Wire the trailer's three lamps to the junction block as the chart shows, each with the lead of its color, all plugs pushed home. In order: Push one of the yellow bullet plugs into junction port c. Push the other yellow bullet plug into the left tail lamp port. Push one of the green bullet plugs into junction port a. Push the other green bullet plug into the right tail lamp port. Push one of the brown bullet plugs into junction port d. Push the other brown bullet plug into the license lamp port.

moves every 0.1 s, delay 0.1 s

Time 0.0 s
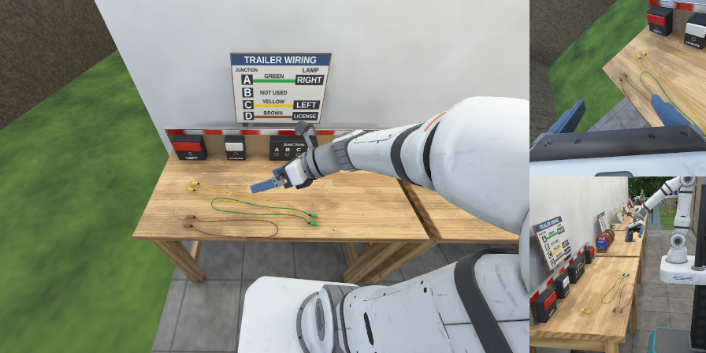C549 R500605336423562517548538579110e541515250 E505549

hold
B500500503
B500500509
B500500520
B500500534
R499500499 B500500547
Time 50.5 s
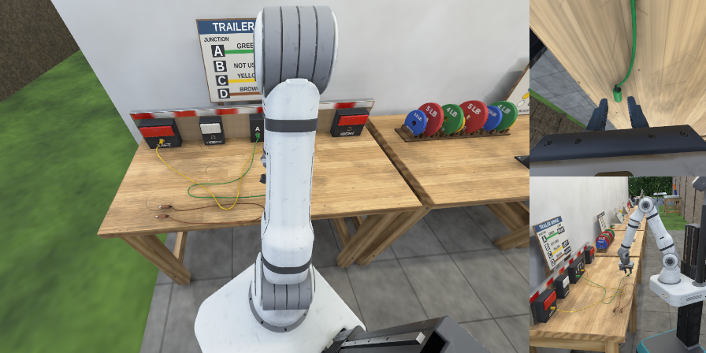C549 R537659357549587496508500600032e510523320 E463549

R500510500
hold
hold
R500500501500500500468
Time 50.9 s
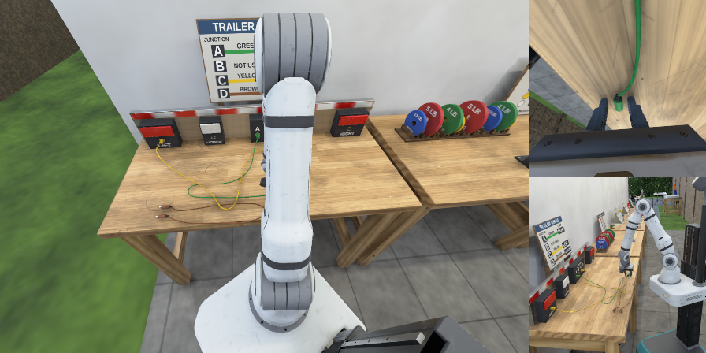C549 R537663357549587496508500600032e510526325 E463549

R500500501
hold
hold
hold
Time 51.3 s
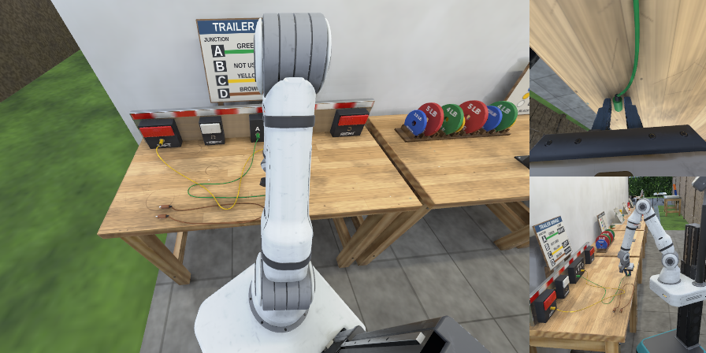C549 R537663358549587496508500600014e510526325 E463549

hold
hold
hold
R500490500
R501479501500499500500
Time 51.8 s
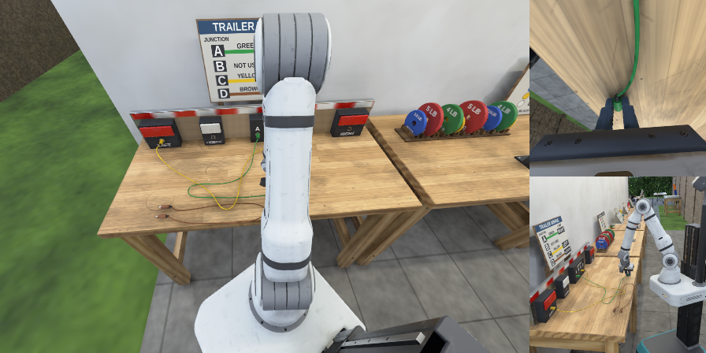C549 R537663357549587496508500600013e510526325 E463549

R506468506500491500500
R512465513500482500500
R523469524500477500500
R532476534500476499500
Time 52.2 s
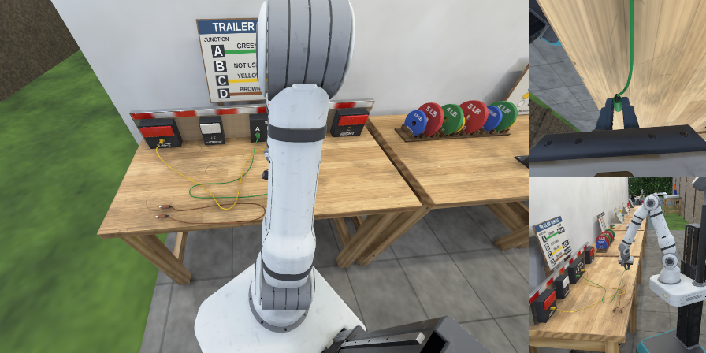C549 R541649362549587505490500600013e511520312 E463549

R539483541500475499500
R541488543500474499500
R542491544500474500500
R541493543500475500500
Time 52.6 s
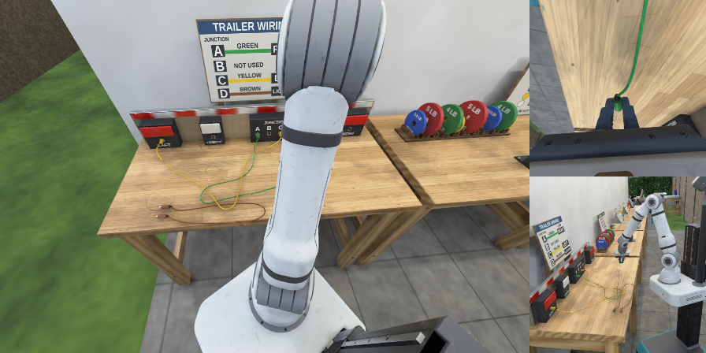C549 R559643381542588523450501587013e519520310 E463549

R534495535501479499500
R526496527501484499500
R521497523501486499500
R520499522500486500500
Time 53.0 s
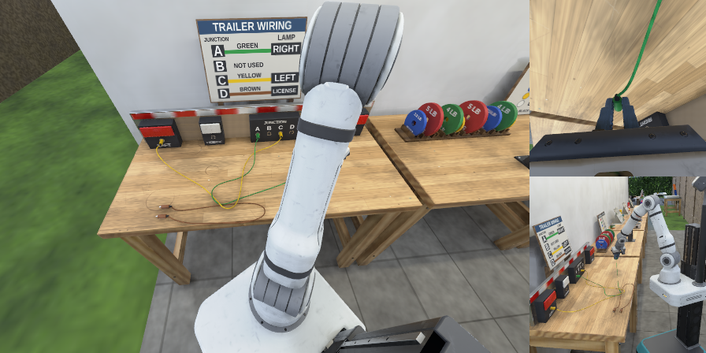C549 R571641394535587534429500571013e526522315 E463549

R521500522500487500500
R521500522500487500500
R520500522500486499500
R520500521500486499500
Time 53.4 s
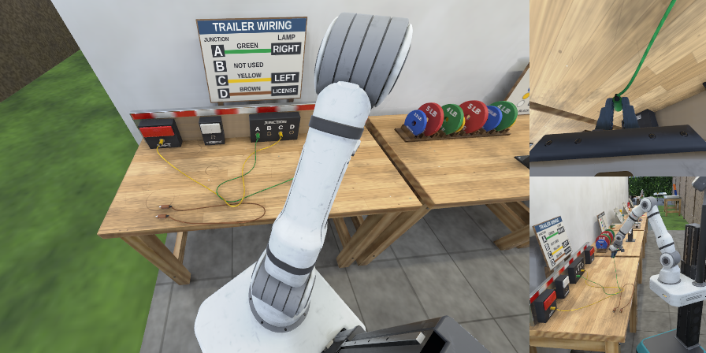C549 R580641404527587540417500555013e533526320 E463549

R521501521500486500500
R521502521500487500500
R520503521500487500500
R521503523500485499500
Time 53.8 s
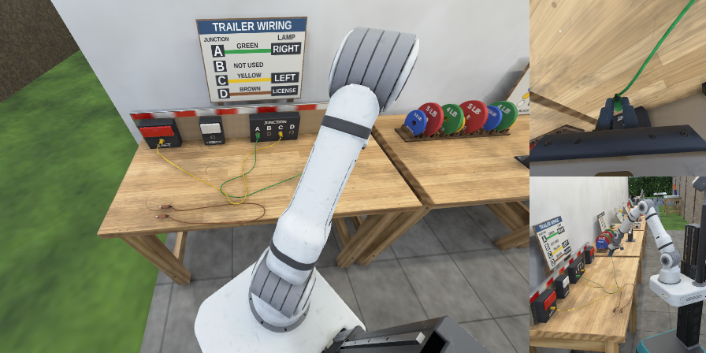C549 R588642412520588544409500541013e538530324 E463549

R528505530500481499500
R535508537500477500500
R536511542500475500500
R531512542501476500500
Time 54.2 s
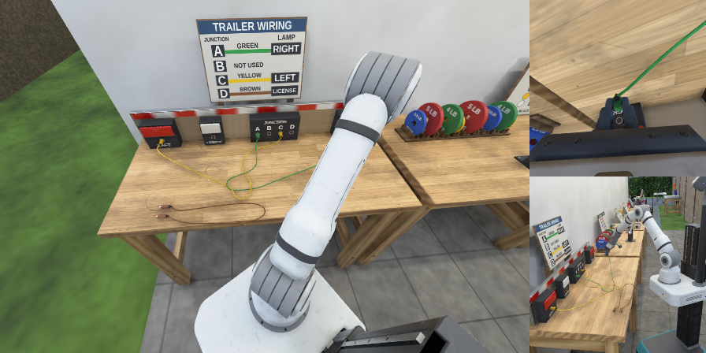C549 R602645428503588548400500507013e553545336 E463549

R522513539501483500500
R513513535501491499500
R505513529500496499500
R501511523
